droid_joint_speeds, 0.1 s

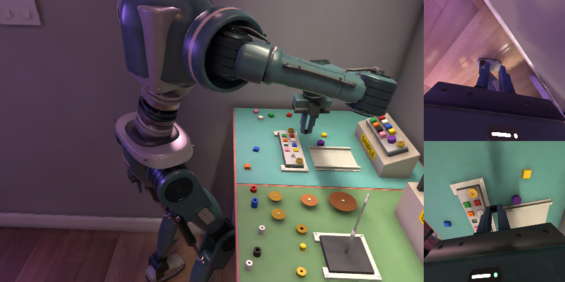R joints 74 46 -96 109 -106 77 8, 413 -183 862, 1 0 -100, 84 -55 0, 14. L joints 7 1 147 28 164 23 138, -7 320 404, -3 -1 -100, 100 1 -3, 21. Torso joints 428. Base. Camera -357 -784 1454, 45 69 -57, 84 -54 1

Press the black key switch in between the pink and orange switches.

[-0.05, 0.23, -0.21, 0.74, -0.31, 0.01, 0.65, 0.94, -0.02, 0.01, 0.00, -0.04, -0.01, -0.02, 0.01, 0.81, 0.003, 0.000, 0.000, 0.00]
